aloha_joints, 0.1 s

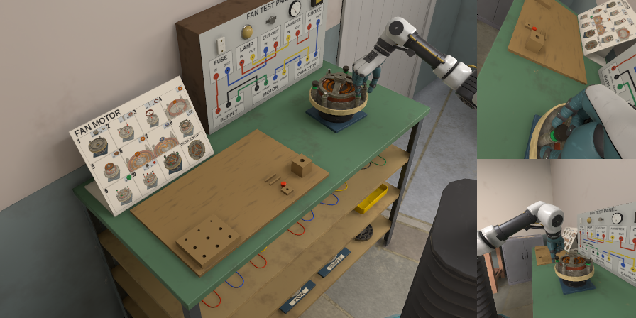R joints 34 56 80 82 -94 -51, 478 -493 158, 0 0 -100, 64 77 0, 15, tips 16 26 124, 16 70 126, 7 44 74, -10 41 66, -21 39 59. Torso joints 344. Base. Camera 213 905 1098, 36 -65 -67, -89 -45 -4
[0.593, 0.971, 1.389, 1.436, -1.643, -0.897, 0.16, 0.016, 0.026, 0.124, 0.016, 0.070, 0.126, 0.007, 0.044, 0.074, -0.010, 0.041, 0.066, -0.021, 0.039, 0.059, 0.344, 0.000, 0.000, 0.000]

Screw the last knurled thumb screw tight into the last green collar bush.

[0.661, 0.922, 1.324, 1.369, -1.679, -0.929, 0.16, 0.016, 0.026, 0.124, 0.015, 0.068, 0.126, 0.007, 0.044, 0.074, -0.010, 0.041, 0.066, -0.021, 0.039, 0.059, 0.344, 0.000, 0.000, 0.000]
